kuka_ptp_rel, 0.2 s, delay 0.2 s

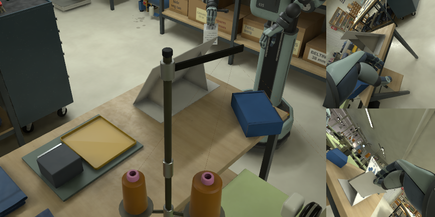R joints 108 68 54 136 -17 30 -96, 492 -107 1032, 60 43 -67, 56 37 74, 0, tips 12 34 104, 17 44 105, 3 42 105, -10 42 102. L joints 162 43 18 135 24 -1 -46, 419 191 984, 0 1 -100, -85 53 0, 35, tips 13 -15 105, 18 -63 105, 3 -63 105, -10 -64 102. Torso joints 695. Base. Camera 1906 936 1808, -56 -56 -61, -70 71 -1

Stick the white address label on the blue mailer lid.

R: PTP_REL {A1 0.00, A2 0.11, A3 -0.02, A4 0.02, A5 -0.01, A6 -0.09, A7 -0.03}
L: PTP_REL {A1 -0.01, A2 -0.08, A3 0.07, A4 0.04, A5 0.01, A6 0.03, A7 0.11}
L: GRIP(35.4)
SET_base({forward -0.1, left 33.2, turn_left -2.73})
